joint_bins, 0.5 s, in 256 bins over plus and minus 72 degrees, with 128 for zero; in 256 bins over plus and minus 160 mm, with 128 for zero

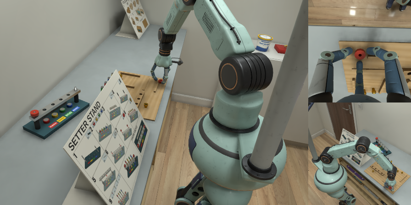R joints 58 55 86 6 37 -124, 291 -490 31, 0 0 -100, 48 88 0, 40, tips 0 -28 146, 24 14 146, -24 14 146. Torso joints 317. Base. Camera 172 728 688, 10 -83 -56, -98 -18 10

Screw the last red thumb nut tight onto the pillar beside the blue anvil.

128 129 127 128 127 128 62 128 132 128 126 126 128 131 126 128 128 128 128 128
